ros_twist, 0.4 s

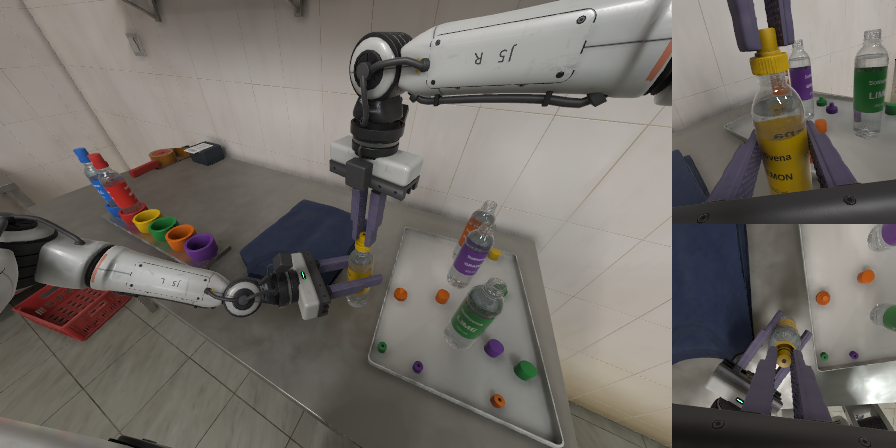R 461 42 220, 0 1 -100, -45 -89 -1, 17. L 475 23 109, 57 -81 -17, -82 -57 0, 50. Base. Head 14 40. Camera 151 20 506, 74 18 -64, 24 -97 0

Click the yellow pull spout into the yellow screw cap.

right_twist: {linear: {x: 0.000, y: 0.000, z: 0.025}, angular: {x: 0.00, y: 0.00, z: 0.00}}
right_gripper: {position: 0.010}
left_twist: {linear: {x: 0.000, y: 0.000, z: 0.000}, angular: {x: 0.00, y: 0.00, z: 0.00}}
left_gripper: {position: 0.046}
cmd_vel: {linear: {x: 0.000, y: 0.000}, angular: {z: 0.000}}
head: {pan: 0.00, tilt: 0.00}
